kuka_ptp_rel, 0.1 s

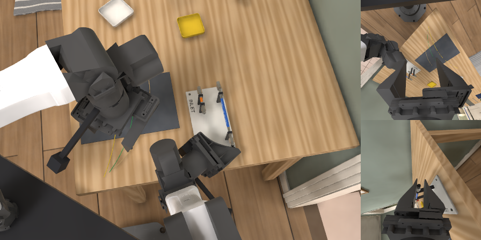R joints 51 46 116 -28 152 -40, 448 -85 58, 90 -30 -32, -25 27 -93, 17. L joints 30 11 84 83 90 30, 303 137 253, 4 -1 -100, -1 100 -1, 75. Camera 201 -80 912, 29 17 -94, 49 -87 -1

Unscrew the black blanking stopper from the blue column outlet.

R: PTP_REL {A1 -1.49, A2 -3.25, A3 -1.15, A4 7.82, A5 -6.15, A6 5.88}
